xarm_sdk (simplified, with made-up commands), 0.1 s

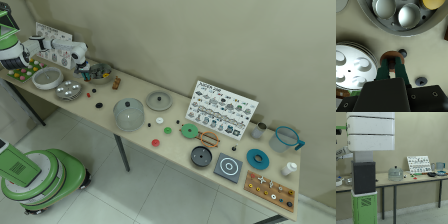R 649 -114 941, 0 0 -100, 48 -88 0, 16. Base. Camera -107 -1141 1977, 57 24 -79, 44 -90 4
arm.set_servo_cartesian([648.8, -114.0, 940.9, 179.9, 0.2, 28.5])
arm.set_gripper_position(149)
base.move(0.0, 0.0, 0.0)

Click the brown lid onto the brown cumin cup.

arm.set_servo_cartesian([697.4, -88.7, 940.6, 179.8, -0.1, 28.6])
arm.set_gripper_position(66)
base.move(0.0, 0.2, 0.0)
